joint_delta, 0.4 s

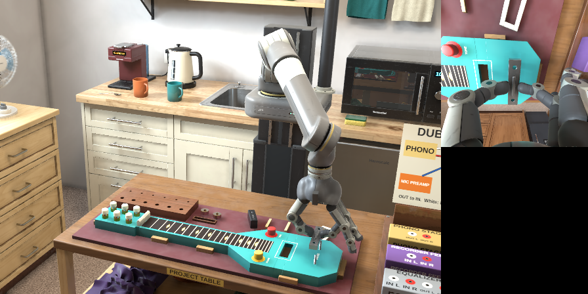R joints -9 66 29 58 -46 72 -76, 711 288 98, -1 5 -100, -1 100 5, 14, tips 0 -21 158, 30 104 173, 0 16 160, -30 95 176. Torso joints 872. Base. Camera 1970 449 809, -88 -31 -35, -34 94 2

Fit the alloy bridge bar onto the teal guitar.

R485527495457496507493486t500508496i500504497m500488494r500500500 B500500500
